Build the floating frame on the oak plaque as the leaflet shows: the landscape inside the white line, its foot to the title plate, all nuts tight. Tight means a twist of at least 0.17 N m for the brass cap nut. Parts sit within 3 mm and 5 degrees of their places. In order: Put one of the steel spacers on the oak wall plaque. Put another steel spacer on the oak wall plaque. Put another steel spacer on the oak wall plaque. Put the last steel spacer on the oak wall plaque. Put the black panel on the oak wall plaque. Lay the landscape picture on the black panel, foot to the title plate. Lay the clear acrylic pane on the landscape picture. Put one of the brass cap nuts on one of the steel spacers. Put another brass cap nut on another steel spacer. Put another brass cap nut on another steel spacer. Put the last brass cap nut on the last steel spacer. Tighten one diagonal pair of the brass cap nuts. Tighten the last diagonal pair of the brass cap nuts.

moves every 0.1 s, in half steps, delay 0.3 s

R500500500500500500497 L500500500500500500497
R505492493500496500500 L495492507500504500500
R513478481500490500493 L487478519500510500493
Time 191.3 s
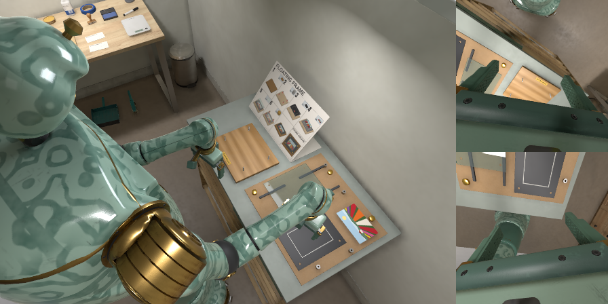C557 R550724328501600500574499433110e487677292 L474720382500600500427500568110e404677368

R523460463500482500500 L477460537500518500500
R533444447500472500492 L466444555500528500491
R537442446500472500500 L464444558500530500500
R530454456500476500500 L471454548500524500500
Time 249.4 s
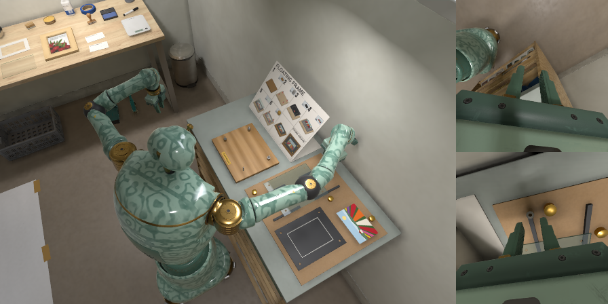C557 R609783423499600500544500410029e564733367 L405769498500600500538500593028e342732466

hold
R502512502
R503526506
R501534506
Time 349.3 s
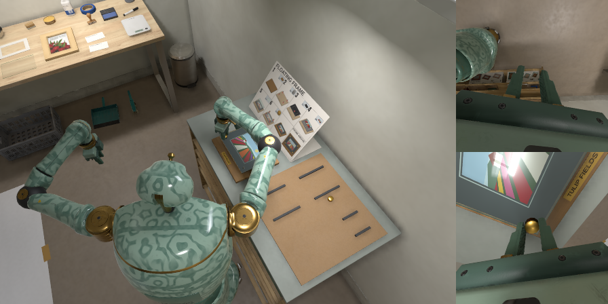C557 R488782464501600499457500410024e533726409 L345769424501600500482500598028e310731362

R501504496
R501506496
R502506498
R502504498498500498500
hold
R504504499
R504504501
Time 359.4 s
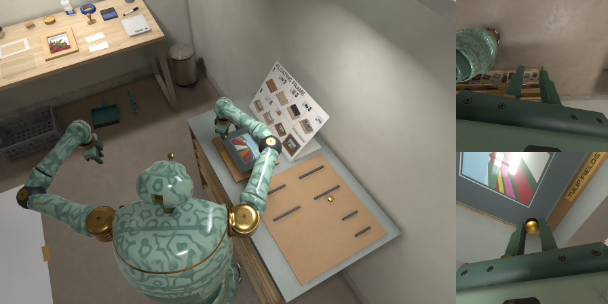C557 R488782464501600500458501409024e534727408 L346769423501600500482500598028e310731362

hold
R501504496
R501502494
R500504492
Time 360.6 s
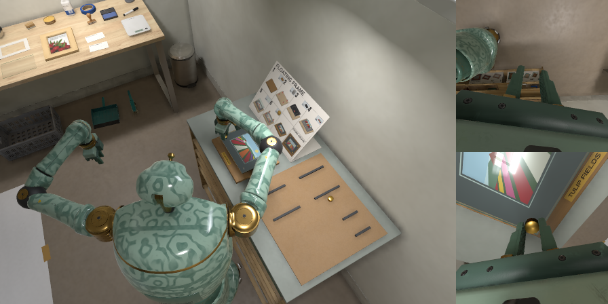C557 R488782464501600501459501409024e535727408 L346769423501600500482500598028e310731362

hold
R500504502500550500500
R500504502500600498500
R500504502500624498500e492474501
R501504504500624498500
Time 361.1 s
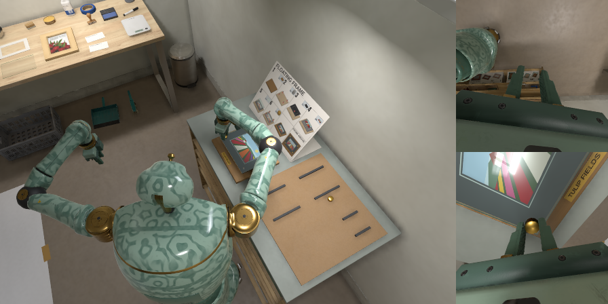C557 R488782464501600501456501410024e534727408 L346769423501600500482500598028e310731362

R501504504502624498500e492470500
R501504504502626498500
R501504504502624498500
R501504504502626498500e489470498
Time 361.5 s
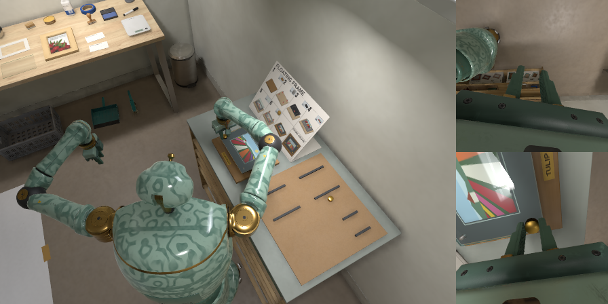C557 R488782464501600499403500476024e533721408 L346769423501600500482500598028e310731362

R501504504501626496500
R501504504499624496500
R501504504500624498500
R501504504500626498500e496494499
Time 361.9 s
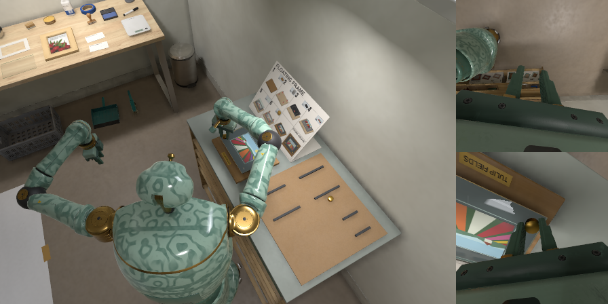C557 R488782464500600500421500561024e531715408 L346769423501600500482500598028e310731362

R503504504500624498500e500502500
R501504504502624498500e500506502
R501504504502624498500e500502500
R501504504500626498500e498502500
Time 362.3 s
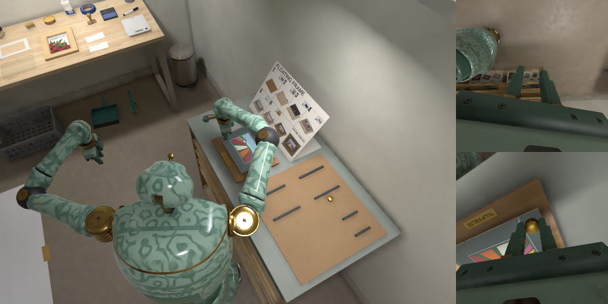C557 R488782464500600500499500600024e530713407 L346769423501600500482500598028e310731362

R503504504500626498500e496502503
R503504504502624498500e498498500
R502504502502624498500e498500502
R500504502502624498500e502508502
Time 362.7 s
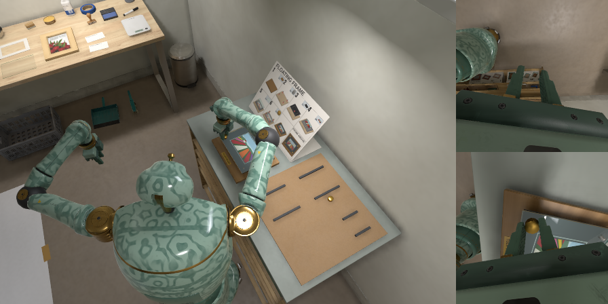C557 R488782464500600500570500572024e530713408 L346769423501600500482500598028e310731362

R500504502502624498500e502508502
R500504502502624498500
R500504502500624498500e496498501
R500504502500624498500e498504502
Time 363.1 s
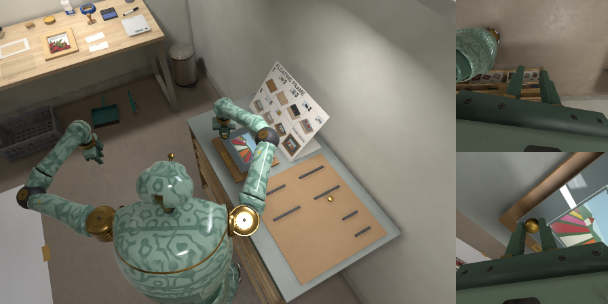C557 R488782464501600500598499479024e530713408 L346769423501600500482500598028e310731362

R500502502500624498500
R500502502502618498500
R500502502502576498500
hold
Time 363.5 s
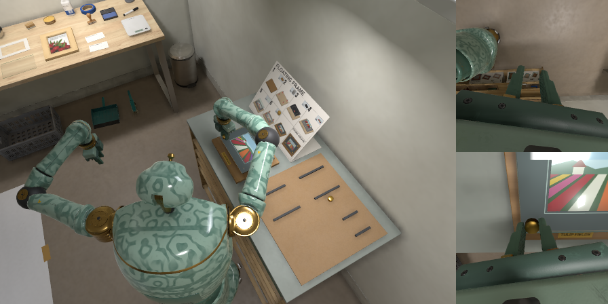C557 R488782464501600500555499416024e530713407 L346769423501600500482500598028e310731362

R501502504
hold
hold
R501500504
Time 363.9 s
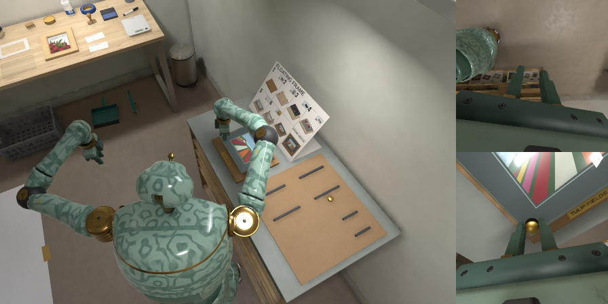C557 R488782464501600500502500400024e528709407 L346769423501600500482500598028e310731362

R501498504
hold
hold
R500500500500500500500
hold
hold
hold
R500498500
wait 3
R500498500500500500516
hold
hold
R500500498
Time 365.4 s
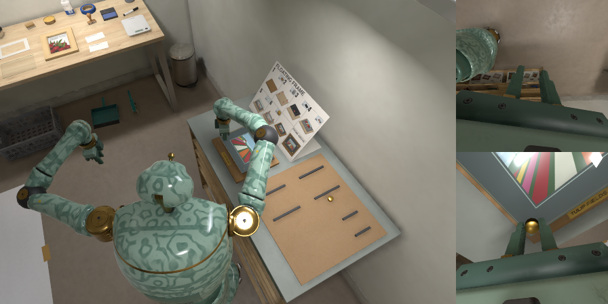C557 R488782464501600500502500400024e528709407 L346769424501600500482500598028e310731362

R502496498
R506482497
R517470491502494500500
R545476469500480500500
R575490447500466500500
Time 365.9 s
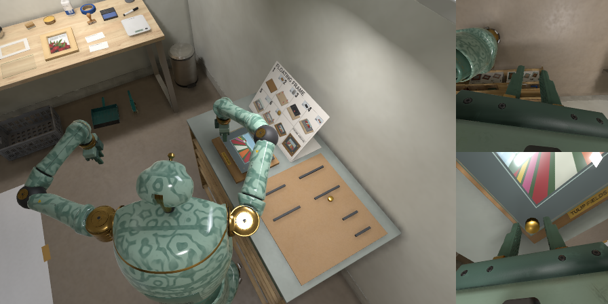C557 R488782464501600500502499400040e528709407 L346769424501600500482500598028e310731362

R593498433500458502500
R600498428498456502500
R602498426498454500500
R602498426498454498500
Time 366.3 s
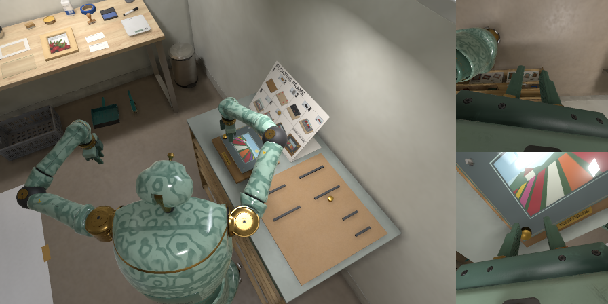C557 R499778457501600501519501402040e544707398 L346769424501600500482500598028e310731362

R602498424498454500500
R603498423498452500500
R604500425498452500500
R602500428498454498500
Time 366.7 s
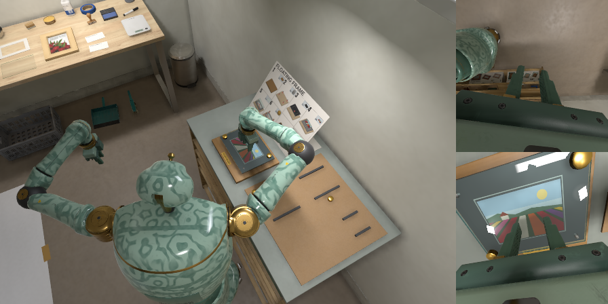C557 R521778441501600501550500414040e565711381 L346769424501600500482500598028e310731362

R602500426498454498500
R602498426498454498500
R604498425498452500500
R602498426500452500500
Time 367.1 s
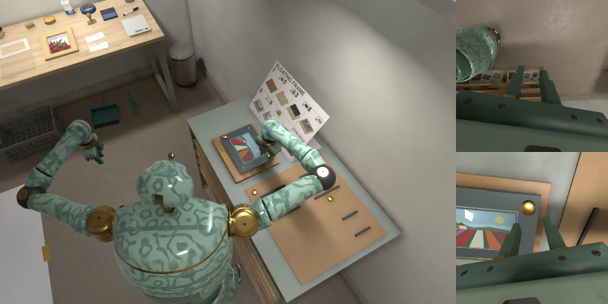C557 R542778426500600501576500435040e578721360 L346769424501600500482500598028e310731362

R604500425500454498500
R604500425498454498500e499566419
R604500427498454498500e493562432
R602502428498452498500e490548437
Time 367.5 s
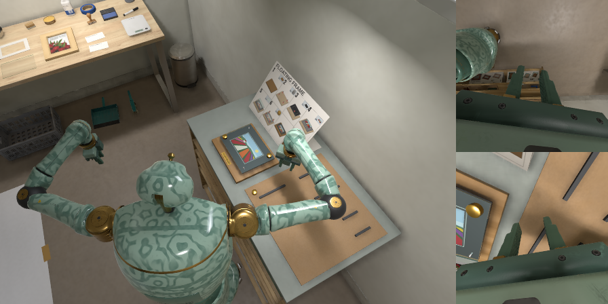C557 R564777411500600501594501465040e583734338 L346769424501600500482500598028e310731362

R604508425498452498500e488532439
R600514428498454498500e489516441
R593520433498460500500
R581522442498466500500
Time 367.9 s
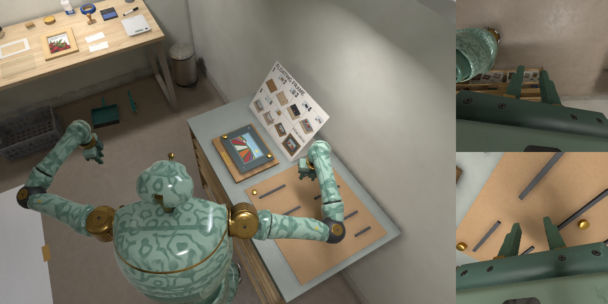C557 R585778395500600501600500498040e581745324 L346769424501600500482500598028e310731362

R559518456500474498500e492512477
R539514470500482498500
R519506484
R507504495
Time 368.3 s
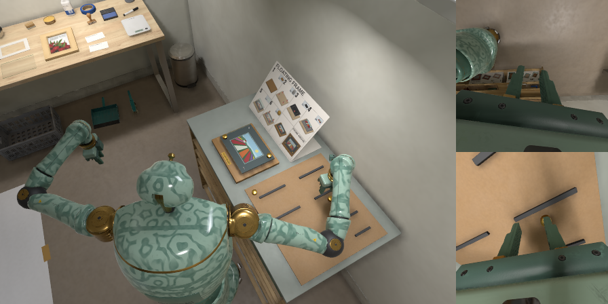C557 R603782382499600500597501526040e579748317 L346769424501600500482500598028e310731362

R502500500500500498500
hold
R500502500
R502514502
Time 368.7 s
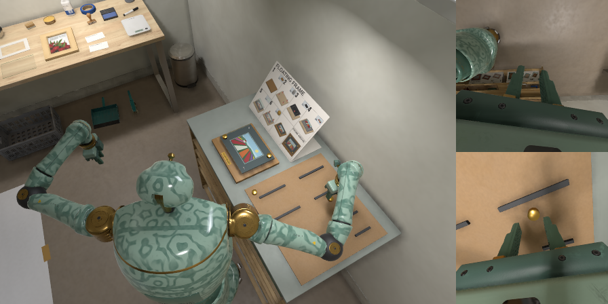C557 R606784380499600500595501531040e579749316 L346769424501600500482500598028e310731362

R503526504
R503536504
R503538504
R502530502
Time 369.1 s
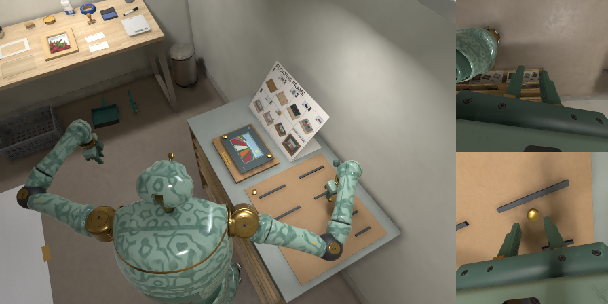C557 R607786380500600500595500531040e578750316 L346769424501600500482500598028e310731362

R500520500e496516503
hold
R500502498
hold
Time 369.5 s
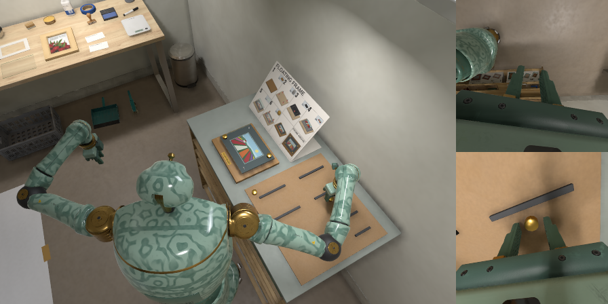C557 R607793381500600499595500531040e578753317 L346769424501600500482500598028e310731362

R500500500500500500460
hold
hold
hold
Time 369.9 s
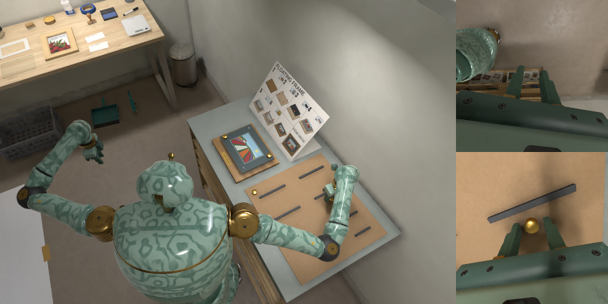C557 R607794381500600500595500531040e577753317 L346769424501600500482500598028e310731362

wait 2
R500478498
R498456500500496500500
R487432515500484500500
R470422532500468500500e515460528
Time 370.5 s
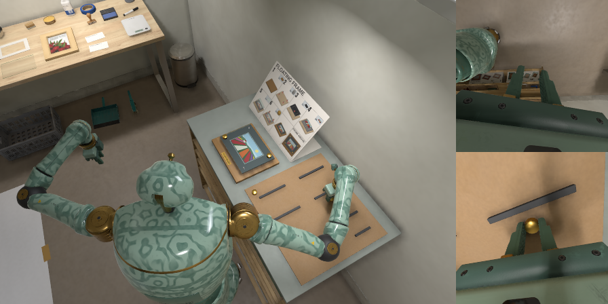C557 R607793381500600499595500531024e578753317 L346769424501600500482500598028e310731362

R446442559500440500500e517466546
R428470581500416502500e515472556
R418492593498402502500e513470569
R414496594500400502500
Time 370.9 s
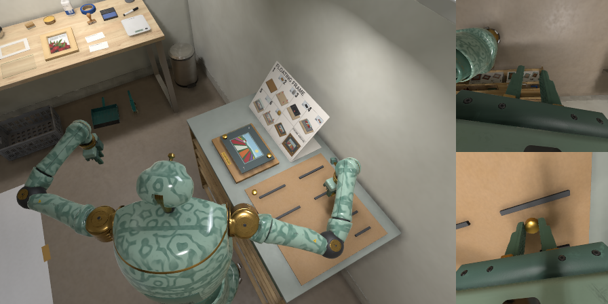C557 R604781384501600500591500542024e580747319 L346769423501600500482500598028e310731362

R414500594502400502500
R414502594503400504500
R414502596503398504500
R414502594503400504500
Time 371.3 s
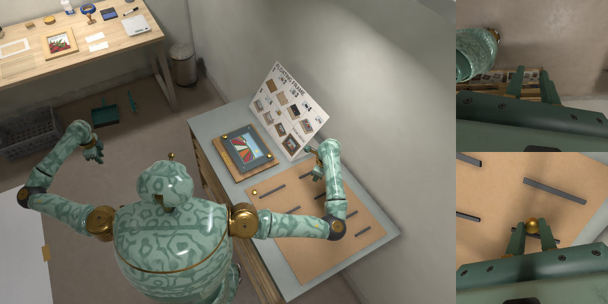C557 R586778405501600498537501593024e583736337 L346769424500600500482500598028e310731362

R414500596502400502500
R414500596502400502500
R414500596503400504500
R414502596505400503500e448478600
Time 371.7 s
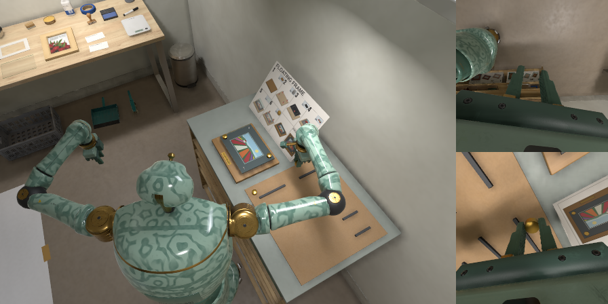C557 R568778425500600498465502594024e579723357 L346769424500600500482500598028e310731362

R414502596505400503500
R415500598504398501500
R415500598502398502500
R416500595502400502500
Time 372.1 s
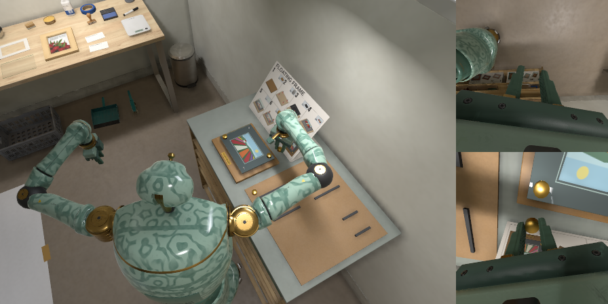C557 R550778445501600499411501546024e568718379 L346769424500600500482500598028e310731362

R421502588502408502500e409520580
R429502579504418501500e410516570
R446500559504438501500
R467498539504458501500
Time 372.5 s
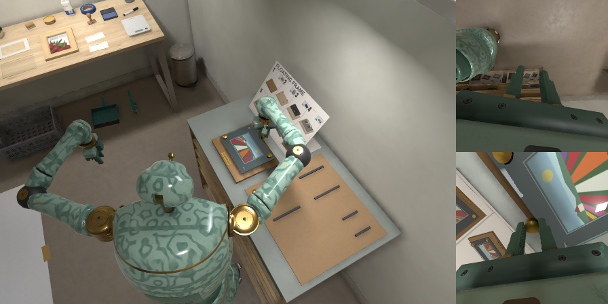C557 R532778465500600498403500475024e550721399 L346769424500600500482500598028e310731362

R486498521502478500500
hold
hold
hold
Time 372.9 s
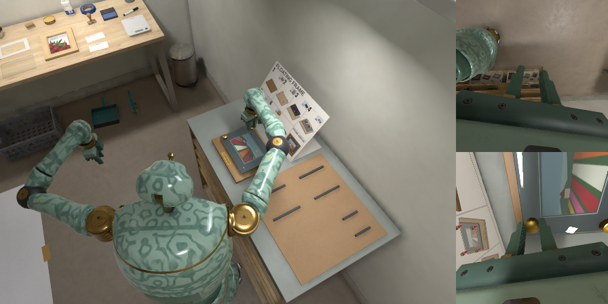C557 R522779476500600500421500439024e538724406 L346769424500600500482500598028e310731362

R497502505
R492506512e481518510
R490508512e481522510
R494510509
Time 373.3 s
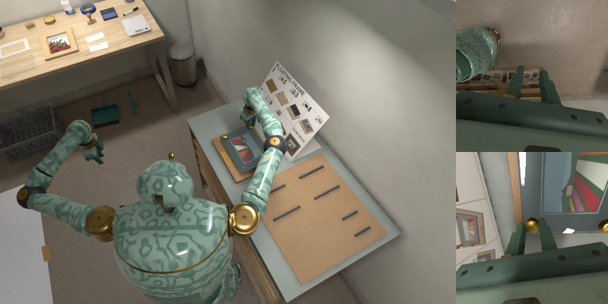C557 R521779476501600500421500438024e538724406 L346769424501600500482500598028e310731362

R497506505
hold
hold
hold
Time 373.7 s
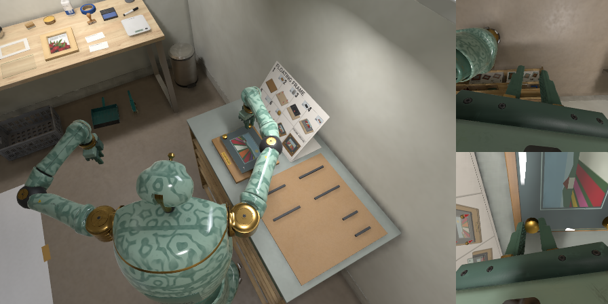C557 R520781479501600499421500438024e534727408 L346769424501600500482500598028e310731362

R500500498
R500502498
R502506500
R502508500
R502508498
R502510498
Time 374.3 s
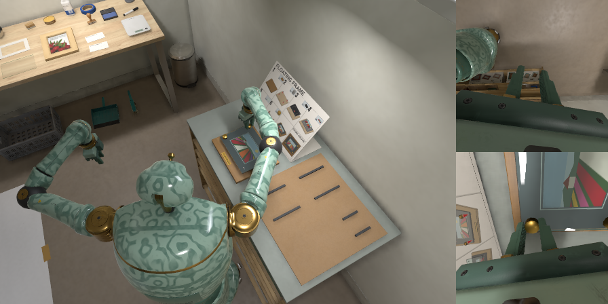C557 R520781479501600500421500438024e534728408 L346769424501600500482500598028e310731362

R500500500
R502500500
hold
hold
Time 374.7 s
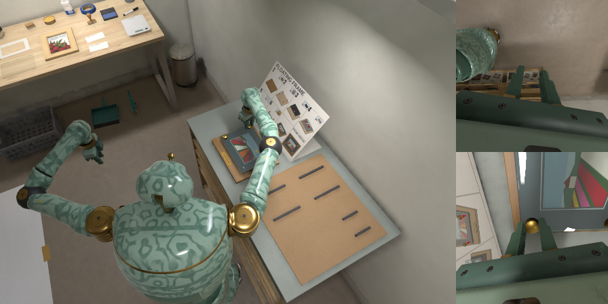C557 R520782479501600500421500438024e534728408 L345769423501600500482500598028e310731362

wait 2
R502500498500550500500
R502500498500600500500
R502500498500620498500
R502500500500622498500e496482501
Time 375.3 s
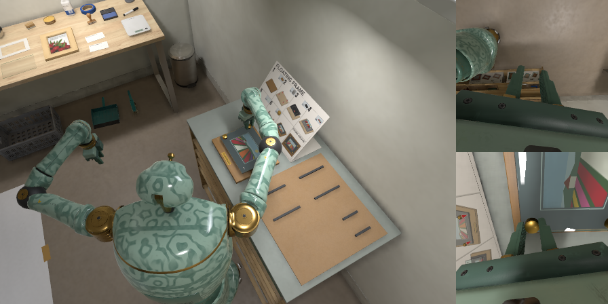C557 R520782479501600500419500441024e534728408 L345769424501600500482500598028e310731362

R504500497500622498500
R504500497500622498500
R504500497497622496500
R504500497497624496500e490484500
